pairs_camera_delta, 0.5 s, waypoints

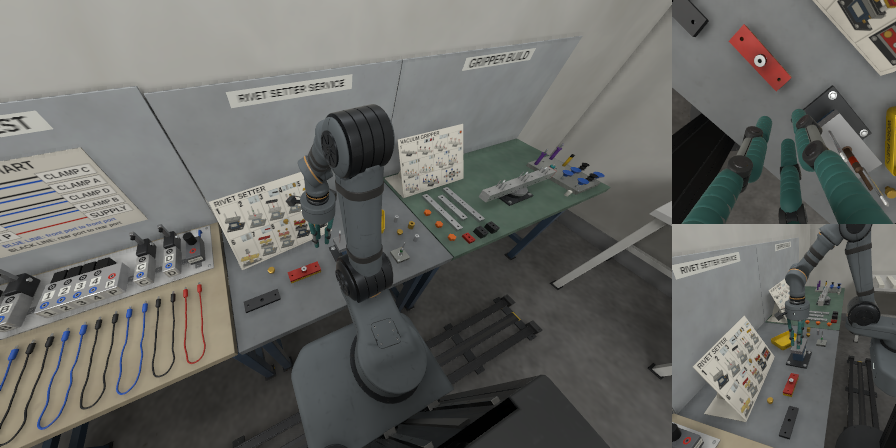R -53 56 779, -1 65 76, -41 -69 59, 27. Camera 822, 0 -66 -75

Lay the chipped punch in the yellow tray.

position x=+94 y=-77 z=+10 rotation rx=+0.1 ry=+0.5 rz=-0.6
